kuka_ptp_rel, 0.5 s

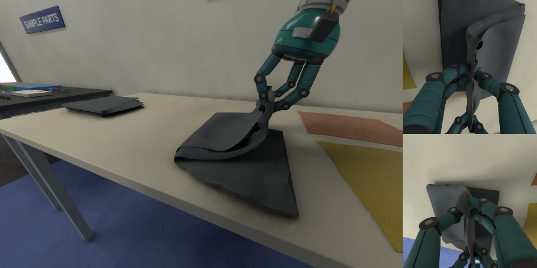R joints 90 62 -53 87 -89 86 -23, 588 -194 911, 10 24 -97, -38 -89 -26, 0, tips 0 -12 144, 12 4 145, -12 3 145. L joints 118 2 -70 56 -101 105 144, 475 -147 908, 10 23 -97, 38 89 25, 1, tips 0 12 145, 12 -6 146, -12 -6 145. Torso joints 413. Base. Head 0 26. Camera 192 1 974, 90 0 -44, 0 -100 0

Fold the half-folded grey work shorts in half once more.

R: PTP_REL {A1 -2.04, A2 1.77, A3 0.67, A4 1.42, A5 0.45, A6 -1.46, A7 -0.93}
L: PTP_REL {A1 0.33, A2 -2.47, A3 -0.84, A4 -2.72, A5 -0.57, A6 -0.52, A7 -0.24}
L: GRIP(0.0)
